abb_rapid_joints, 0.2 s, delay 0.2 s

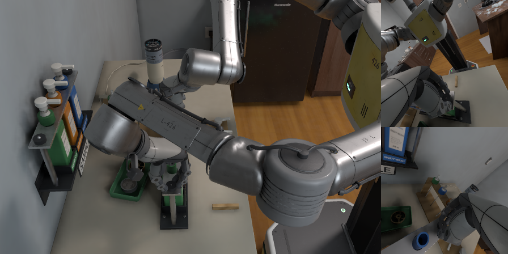R joints 112 30 -102 106 90 -93 151, 619 -23 960, 0 0 -100, 53 -85 0, 18, tips 16 33 134, 26 67 135, 6 67 135, -11 47 60. L joints 87 54 -75 79 134 -100 -104, 621 230 960, 0 -1 -100, 86 51 0, 17, tips 16 -34 134, 26 -67 135, 7 -67 135, -11 -46 60. Torso joints 638. Base. Camera 575 807 1638, 0 -75 -66, -100 2 -2
T_ROB_R: MoveAbsJ [112.1,29.8,-102.3,105.9,90.0,-92.6,151.5], vmax, fine, tool0;
T_ROB_R: g_MoveTo 17.7;
T_ROB_R: Set_thumb [15.7,33.0,133.9];
T_ROB_R: Set_index [25.9,66.9,135.0];
T_ROB_R: Set_middle [6.4,66.8,134.8];
T_ROB_R: Set_ring [-10.7,46.9,60.1];
T_ROB_L: MoveAbsJ [87.0,54.1,-75.4,78.7,133.9,-100.3,-103.5], vmax, fine, tool0;
T_ROB_L: g_MoveTo 17.0;
T_ROB_L: Set_thumb [15.8,-33.8,133.7];
T_ROB_L: Set_index [25.8,-66.7,134.6];
T_ROB_L: Set_middle [6.8,-67.3,134.9];
T_ROB_L: Set_ring [-11.1,-46.4,60.0];
Set_torso [637.7];
Set_base [0.0,0.0,0.0];

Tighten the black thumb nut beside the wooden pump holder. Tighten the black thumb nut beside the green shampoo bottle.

T_ROB_R: MoveAbsJ [111.8,32.6,-102.7,110.2,83.5,-88.7,143.5], vmax, fine, tool0;
T_ROB_R: g_MoveTo 19.4;
T_ROB_R: Set_thumb [15.6,32.7,133.1];
T_ROB_R: Set_index [25.9,68.0,135.1];
T_ROB_R: Set_middle [6.4,67.9,134.9];
T_ROB_R: Set_ring [-10.7,47.0,60.1];
T_ROB_L: MoveAbsJ [87.5,57.4,-77.2,81.2,136.2,-92.6,-94.5], vmax, fine, tool0;
T_ROB_L: g_MoveTo 19.0;
T_ROB_L: Set_thumb [15.8,-32.7,133.8];
T_ROB_L: Set_index [25.8,-67.8,134.6];
T_ROB_L: Set_middle [6.8,-68.3,134.9];
T_ROB_L: Set_ring [-11.1,-45.9,60.1];
Set_base [0.1,0.1,0.0];
